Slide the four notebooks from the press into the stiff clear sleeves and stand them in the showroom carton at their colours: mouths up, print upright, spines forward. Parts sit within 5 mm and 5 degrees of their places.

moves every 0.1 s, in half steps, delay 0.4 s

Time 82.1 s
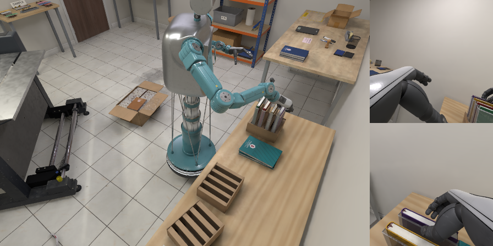C544 R643717504529586542582500442027t515526624i524566625m505570625e543672464 L603701616530541414407533483096t515512623i521394624m504394625e502690687

R502462501m500501500
R501444498e505472489
R501430498e505466487
R501428498e506466490
R502442501
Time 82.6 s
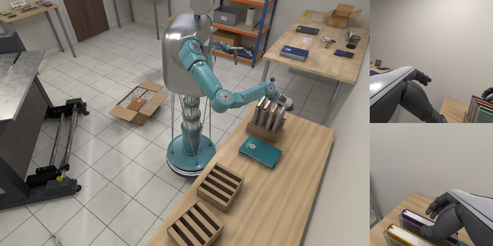C544 R643716504529586542582500443026t515526624i524567625m506567625e543671464 L603701616530541414407533483096t515512623i521394624m504394625e502690687

R503460499
R500480500
hold
hold
hold
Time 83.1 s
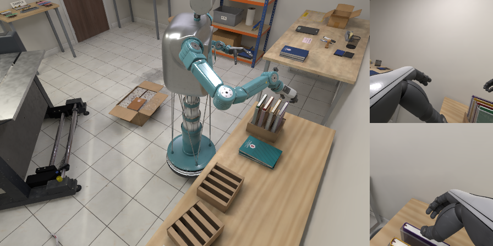C544 R643700504529586542582500442028t515526624i524568625m506568625e545664462 L603701616530541414407533483096t515512623i521394624m504394625e503689688

B498495504
B495483512
B490469521
R497500492 B487457529
B484449534
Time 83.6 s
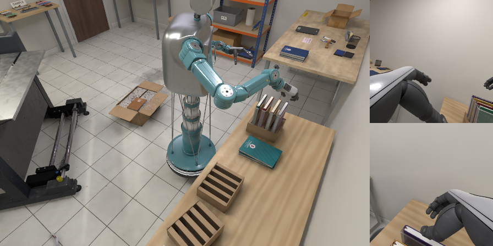C544 R643697504529586542582500443028t515525624i524568625m506568625e545663461 L603701616530541414407533483096t515512623i521394624m504394625e503690688

B484445537
B485447536
B487455531
B489466524
B493479515
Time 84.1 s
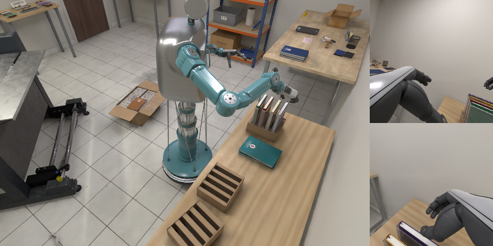C544 R640697498525586545587500451028t515525624i524568625m506568625e547663448 L589701606538541417409533474096t515512623i521394624m504394625e485689670

hold
hold
hold
hold
hold
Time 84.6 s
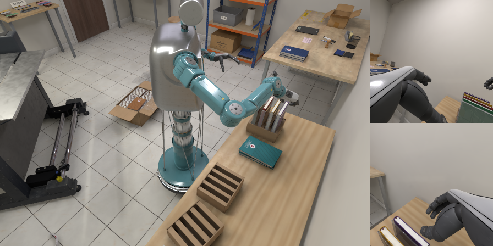C544 R638697492521586547591500459028t515525624i524568625m506568625e550663432 L577700594546541421412533466096t515512623i521394624m504394625e465690646

hold
hold
R504506510501504503500
R509514521500508504500
R514524538501514509500
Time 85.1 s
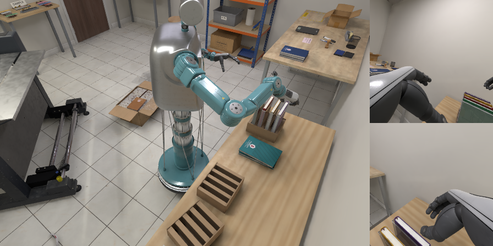C544 R638697493521586547591500459028t515525624i524568625m506568625e550663433 L577701595546541421412533466096t515512623i521394624m504394625e465690647

R519530549502518512500
R516528545502516510500
R511520531501510507500
R505510515
R501502503500502500500
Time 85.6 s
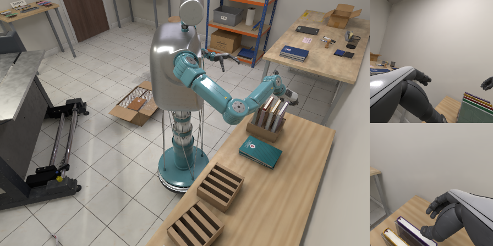C544 R641701498520586546588505453028t515525624i524568625m506568625e554665437 L577701595546541421412533466096t515512623i521394624m504394625e465690646

hold
R500500500
hold
R499506502
R500516500500502500500
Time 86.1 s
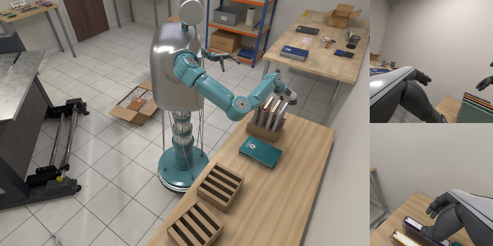C544 R643704504520587546584509447028t515525624i524568625m506568625e558667445 L577701595546541421412533466096t515512623i521394624m504394625e465690646

R501534503
R503552503500504500500
R504564502
R502564501e494520510
R500552500e497514507
R501534498
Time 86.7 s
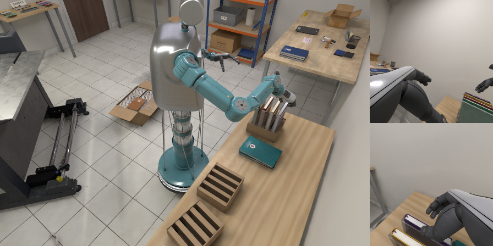C544 R643709504520587546584509446028t515525624i524568625m506568625e558669446 L577701595546541421412533466096t515512623i521394624m504394625e465690646

R500518500t500505500i500495500m500495500
R500508500
R500504500i500495500m500495500
Rt500502500i500499500m500499500
Rt501511497i499496499m500496498
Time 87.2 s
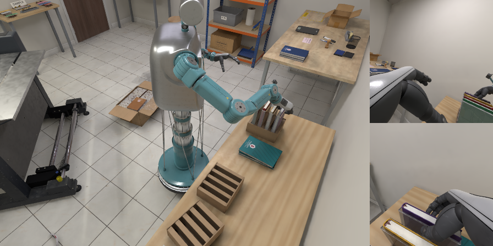C544 R643722504521587545583509445028t515526624i524568625m506568625e557674448 L577701595546541421412533466096t515512623i521394624m504394625e465690646

Rt502520493i499492497m499492496
Rt502523491i498490496m499490495
Rt502521493
Rt502522492i498488496m500488495
Rm500488496
R500498500t503523492
R500496500
R500488500
R500476500
R500452500t502521492i499490497m499489495
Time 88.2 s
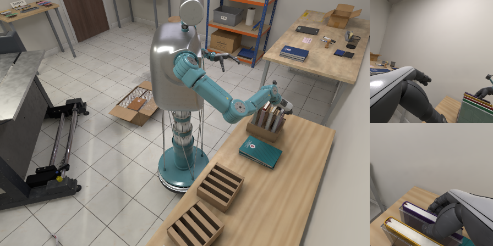C544 R643723504521587545583509445018t515531624i523563625m507563625e557675448 L577701595546541421412533466096t515512623i521394624m504394625e465690646

R500430500
R501408498t503523492i499489497m499488495
R499400493499498502500e513454484
R492410477501494503500e503454471
R483430456501488503500e486462455
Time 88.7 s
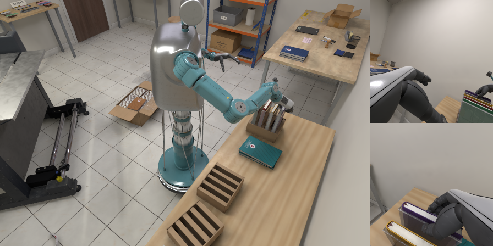C544 R643717504521587545583509445018t514531624i524563625m507564625e557673448 L577701595546541421412533466096t515512623i521394624m504394625e465690646

R473454430498478504500e465470438
R466466410498472504500e448470427
R459476401500470504500e438470425
R454480401500468504500e437470433
R449480403498466506500e434470440
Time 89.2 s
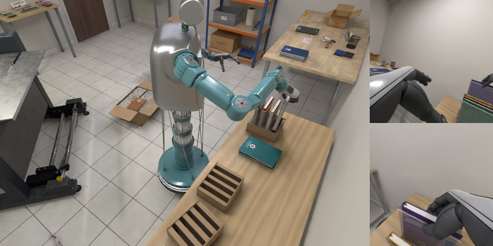C544 R641696498517587546586510450018t514531624i524563625m506564625e558663441 L577701595546541421412533466096t515512623i521394624m504394625e465690646

R446480406496466505500e433468447
R440482408496468505500
R434482412498468506500
R428482418498468506500
R421484424496468505500
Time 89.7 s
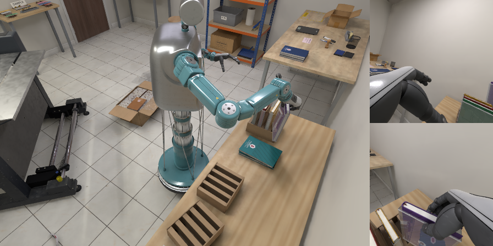C544 R628690473500588547596513476018t514531624i524563625m506564625e542656423 L577701595546541421412533466096t515512623i521394624m504394625e465689646

R415486433496468505500
R410488439496468505500
R405490448496470505500
R400492454496470505500
R399494456496470505500
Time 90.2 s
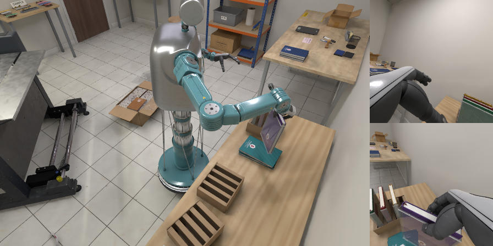C544 R609687451484589542599516503018t514531624i524563625m506564625e525648413 L577701595546541421412533466096t515512623i521394624m504394625e465690646

R400498454496470505500
R402502449496470505500
R404504445494468504500
R408506440495466502500
R411508437495466502500
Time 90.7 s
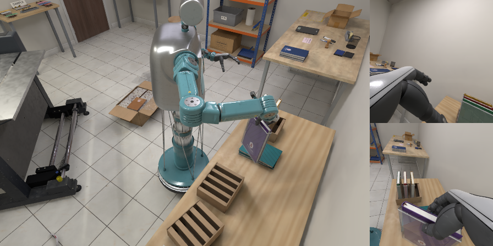C544 R583685438471590533594520529018t514531624i524563625m506564626e506638409 L577701595546541421412533466096t515512623i521394624m504394625e465690646

R413510434495466502500
R416512431494464504500t505523492m499487494e472490506
R419514428492464503500e479494504
R422516427493464501500e481494505
R428518433493466501500
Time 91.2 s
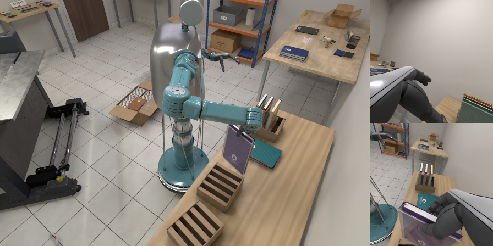C544 R559687422462591519581523553018t514531624i524563625m506564626e491627410 L577701595546541421412533466096t515512623i521394624m504394625e465690646

R439520443496470500500
R456528460496478500500
R475536477496488500500
R490532492496494500500
R498522499
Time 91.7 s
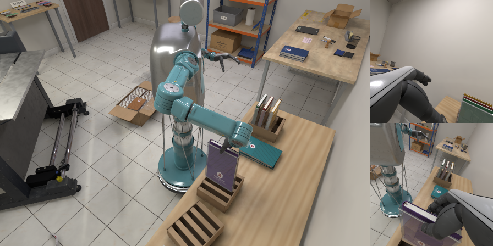C544 R538691404458591502561526574018t515531624i524563625m506564625e485624412 L577701595546541421412533466096t515512623i521394624m504394625e465690646

R500510500
hold
hold
R501496503497500501500
hold
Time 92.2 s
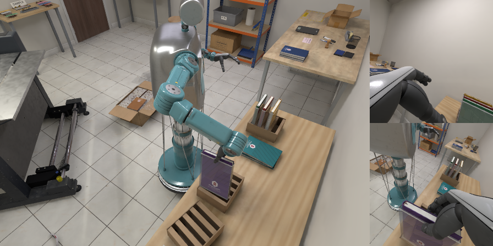C544 R533699399458591497555528579018t515531624i524563625m506563625e485625411 L577701595546541421412533466096t515512623i521394624m504394625e465690646

hold
hold
hold
R503498499
R507498499
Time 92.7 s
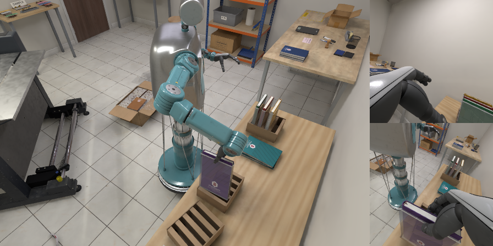C544 R533699399458591496555529579018t515531624i524563625m506563625e485625411 L577701595546541421412533466096t515512623i521394624m504394625e465690646

R512500498499500497500
R513500499
R513500499
R509500499
R503506499
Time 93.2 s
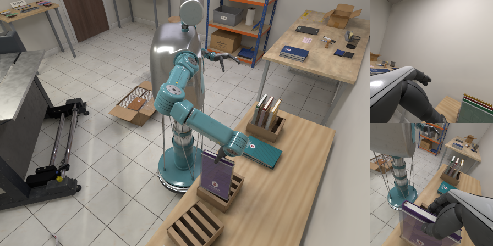C544 R534699399458591496555529579018t515531624i524563625m506563625e485626411 L577701595546541421412533466096t515512623i521394624m504394625e465690646

R500512500
R499516502
R498516504t503523492i498488496
R501510507
R502504510
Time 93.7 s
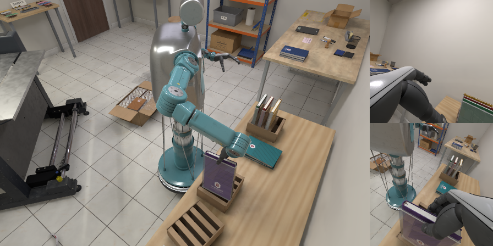C544 R536701399459591496555528578018t515531624i524563625m506563625e487627411 L577701595546541421412533466096t515512623i521394624m504394625e465690646

R501500513
R500498515
R498498514
R497500514
R492504510503500499500
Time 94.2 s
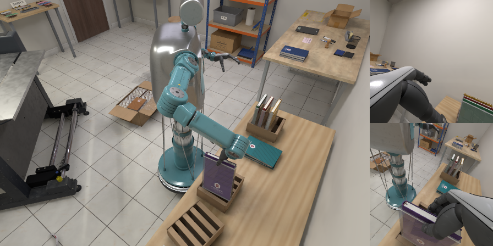C544 R536704400459591496555528578018t515531624i524563625m506563625e488627410 L577701595546541421412533466096t515512623i521394624m504394625e465690646

R489506506
hold
hold
hold
hold
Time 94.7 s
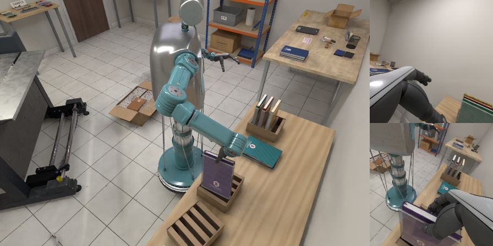C544 R535705403459591497555527579017t515531624i524563625m506563625e486626411 L577701595546541421412533466096t515512623i521394624m504394625e465690646

R495504485508502501500
R491510470519502501500
R493516458524502504500
R497520455524502505500
R500524459521500507500
R501528466517500505500
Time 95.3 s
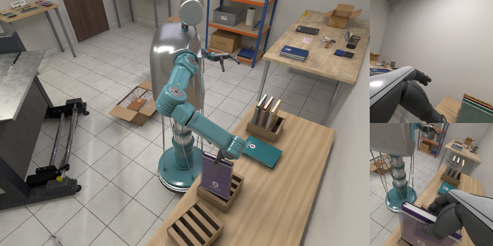C544 R534706402459591501556524579017t515531624i524563625m506563625e487627411 L577701595546541421412533466096t515512623i521394624m504394625e465690646

R502536475512500503500
R502540484506500502500
R502540490
R500538496t502518494i498491497m500491496
R499528497500498500500t501506498i499497499m500497499
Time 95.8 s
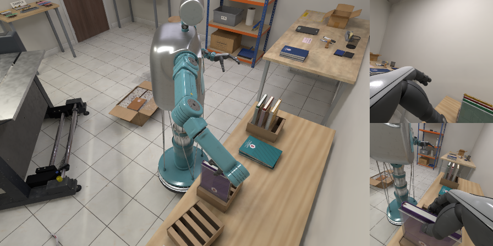C544 R533713392456588520556510582017t515531624i524563625m506563625e501639409 L577701595546541421412533466096t515512623i521394624m504394625e465690646

R500514500t500499500i500501500m500501500
R500504500t500499500i501501500m500501500
Rt500499500i500502500m500502500
Rt500498500i500503500m500503500
hold
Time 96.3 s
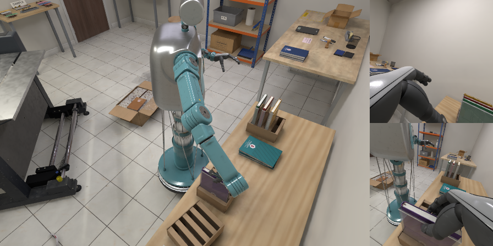C544 R533722390455587521555508583019t515530624i524564625m506563625e510648410 L577701595546541421412533466096t515512623i521394624m504394625e465690646

Rt500498500
R500494500
R502482501
R502460501
R503436503
R507430514498498499500i500501500m500501500
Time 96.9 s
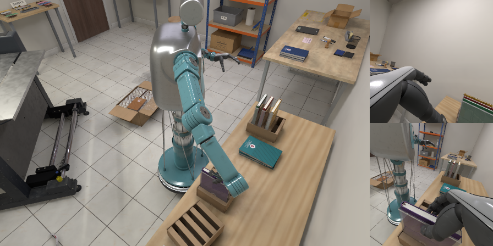C544 R533723390455587521555508583026t515527624i524567625m506567625e510649410 L577701595546541421412533466096t515512623i521394624m504394625e465690646

R517444533497490497500
R533466557497482492500
R546484577496474490500
R555494592495470487500
R556496599493468484500
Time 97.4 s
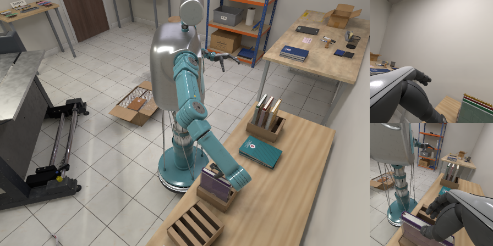C544 R534711392455587520555509583027t515526624i524568625m506567625e504641409 L577701595546541421412533466096t515512623i521394624m504394625e465690646

R558496602494468482500
R558496602497468481500
R556498599499468482500
R557498597499466482500
R557498597499466482500
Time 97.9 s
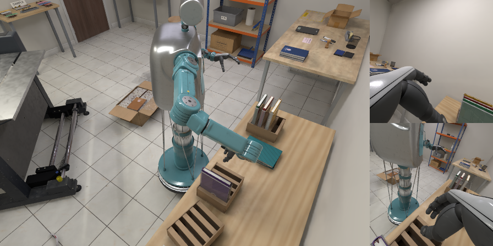C544 R546707411461592505535510593027t515526624i524568625m506568625e499636409 L577701595546541421412533466096t515512623i521394624m504394625e465690646

R556498599501468483500
R555498598501468483500
R555498596502466484500e569526516
R555498596502466484500
R556498595503468482500
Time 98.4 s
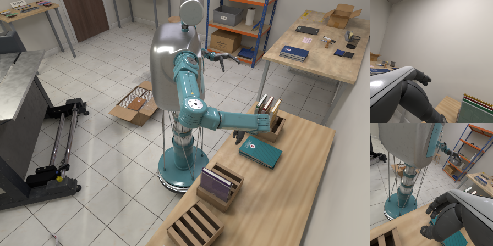C544 R562706436476597492507510599027t515526624i524568625m506568625e507641409 L577701595546541421412533466096t515512623i521394624m504394625e465690646

R555498596505468483500
R555498596505466483500
R556498595507466483500
R556498595507468483500e578518552
R556498595509468484500e576514557
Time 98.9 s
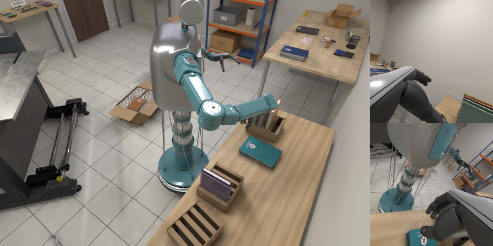C544 R577706461494599489479510597027t515526624i524568625m506568625e526648414 L577701595546541421412533466096t515512623i521394624m504394625e465689646

R557498593509466484500e573514565
R557500593511466485500e568514571
R557500593511468485500e566510577
R557500593511468485500
R559498593512466486500
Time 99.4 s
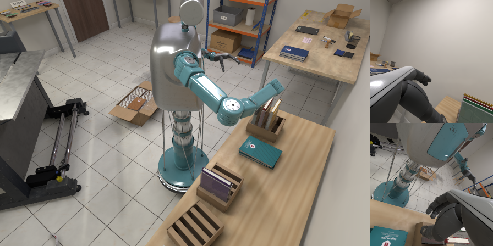C544 R593705486511599495452509587027t515526624i524568625m506568625e547654426 L577701595546541421412533466096t515512623i521394624m504394625e465690646

R555504588512468487500
R549512576511472489500
R534520555508480492500
R518524529504490495500
R507522509
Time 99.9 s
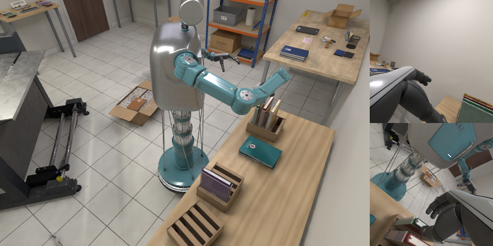C544 R609705511523597510429509570027t515526624i524568625m506568625e564657447 L577701595546541421412533466096t515512623i521394624m504394625e465689646

R502512501501500498500
hold
hold
R498506499
R496516500
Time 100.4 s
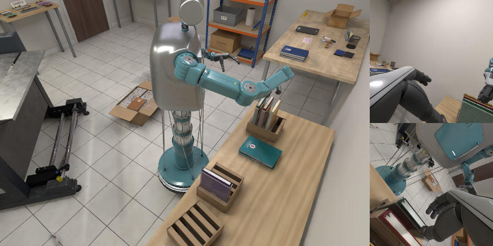C544 R617710524525595520419510558027t515526624i524568625m506568625e570659462 L577701595546541421412533466096t515512623i521394624m504394625e465689646

R496530500
R497540501501502498500
R497544503
R497540501e497512503
R499530502
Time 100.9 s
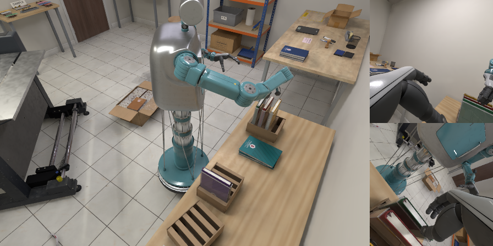C544 R616711524526595520419510558027t515526624i524568625m506568625e569660462 L577701595546541421412533466096t515512623i521394624m504394625e465689646

R500518500t500503500i500498500m500497500
R500510500t500505500i500495500m500495500
hold
Rt500504500i500495500m500496500
R500500500t501508498i499498499m500497499
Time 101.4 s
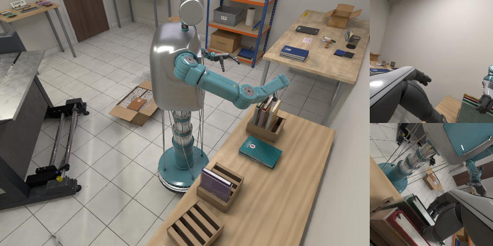C544 R616721524527594520420510559027t515526624i524568625m506568625e568664463 L577701595546541421412533466096t515512623i521394624m504394625e465689646

Rt502517495i499494498m500493497
Rt503523492i498491497m500491496
Rt502521493
Rt502522493i498489497m499489496
hold
Rt502521493i499490497
R500498500t502520493m500490496
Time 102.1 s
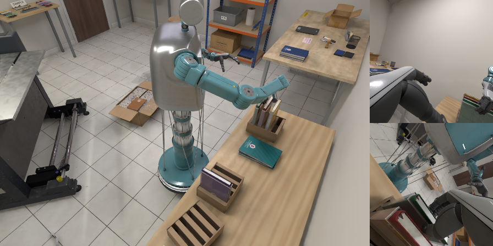C544 R616723524527594520420510559018t515531624i523564625m507564625e568665463 L577701595546541421412533466096t515512623i521394624m504394625e465689646

R500492500t502518494i499492497m500491496
R500484500t502517495i499492498
R500464500t502522492i499489496m499489495
R500442500t502523491m499488495
R500414500t502524491i498487496m499487495
R500396500
R500386500e513446490
R500386500e513442495
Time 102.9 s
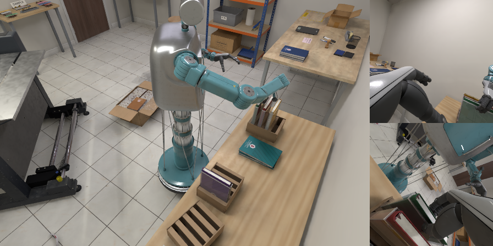C544 R616720524527594520420510559018t515531624i524564625m506564625e568664462 L577701595546541421412533466096t515512623i521394624m504394625e465689646

R498384499e510442498
R496384494499502502500e504444495
R489388480499508502500e499448482
R480396464497514501500e490454466
R471410445498522499500e477460441
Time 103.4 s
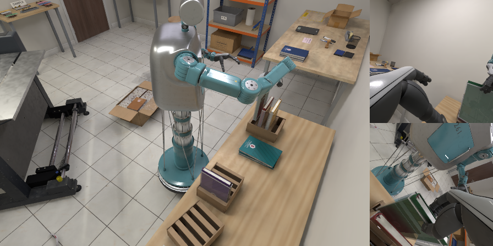C544 R616694524527594520420511559017t515531624i524564625m506563626e571652459 L577701595546541421412533466096t515512623i521394624m504394625e465690646

R461430428496528500500
R455452414493534501500
R451472408493536501500
R450482406495538502500
R450488406495538502500t501524491
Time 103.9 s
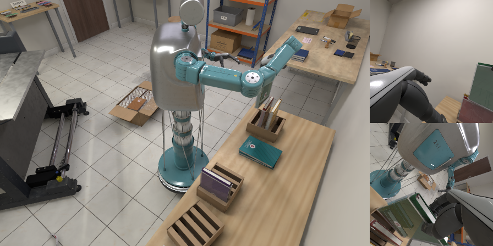C544 R612667517529595516426511567017t515531624i524564625m506563626e569640452 L577701595546541421412533466096t515512623i521394624m504394625e465689646

R449486408495538502500e419490423
R449486408492538503500e419484434
R451482408494538504500
R451480408494538504500
R451482408494538504500
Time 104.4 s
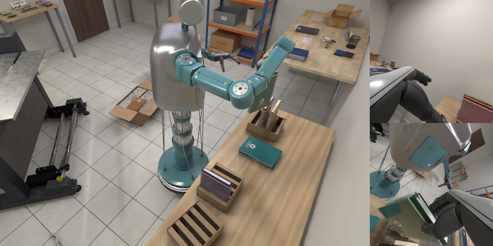C544 R600659493531595501452515586017t515531624i524564625m506563626e553638430 L577701595546541421412533466096t515512623i521394624m504394625e465689646

R451480408493538506500
R451482408493538506500
R451484408494538504500
R449490410496538505500
R449496410495538507500
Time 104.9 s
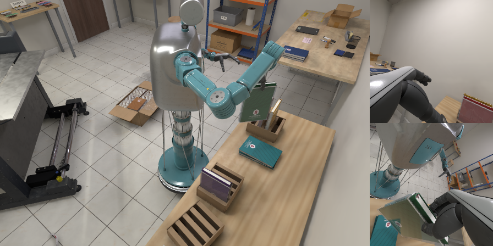C544 R586655468526595486484519597017t515531624i524564625m506563626e531635415 L577701595546541421412533466096t515512623i521394624m504394625e465689646

R449500410495538507500
R449504410495538507500
R446508411495538507500
R446514411497538507500e427504504
R447524413498536506500t500524491m500487494e430510508
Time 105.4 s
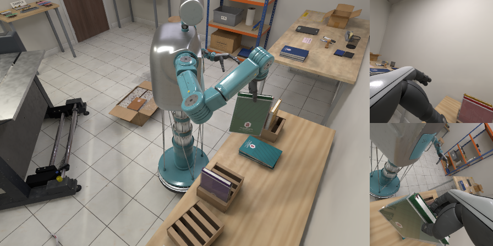C544 R573653444515596475516523596017t515531624i524564625m506563626e508635409 L577701595546541421412533466096t515512623i521394624m504394625e465689646

R452540417498534506500e430504512
R457558430496526505500e436500515
R465576444498518506500e442504515
R472586458498512504500
R480592470
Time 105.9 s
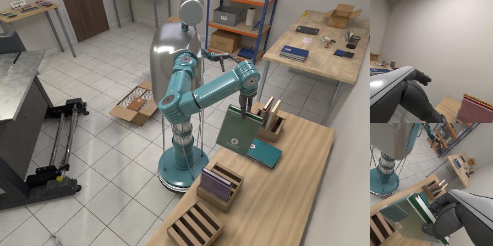C544 R558657420500595470546526585017t515531624i524564625m506563625e488635410 L577701595546541421412533466096t515512623i521394624m504394625e465690646

R484594481
R487590484
R489578489
R494564493
R497546497e500506500
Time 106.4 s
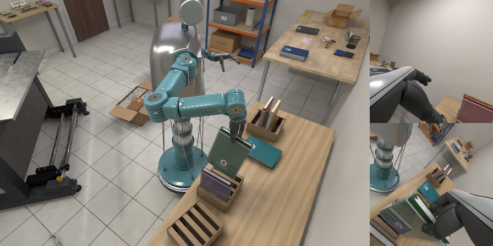C544 R549677406492595470558529576017t514531624i524563625m507563625e474636414 L577701595546541421412533466096t515512623i521394624m504394625e465689646

R498530499500502500500e500508500
R499514502
hold
hold
hold
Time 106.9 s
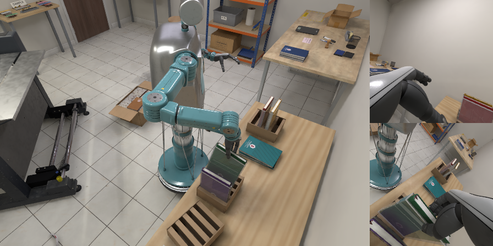C544 R547697403492595469558529576017t514531624i524563625m507563625e471637414 L577701595546541421412533466096t515512623i521394624m504394625e465689646

hold
hold
hold
hold
R500506504
